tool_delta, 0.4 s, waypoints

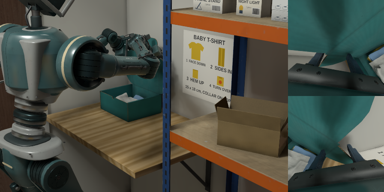R 75 515 2008, 54 66 52, 83 -51 -22, 70. L -71 511 2197, 48 64 60, -4 70 -71, 70. Base. Camera 754, 0 31 95, 100 1 0

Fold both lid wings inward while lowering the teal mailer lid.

R497501500501499512499 L496500500501499488500 B500500500
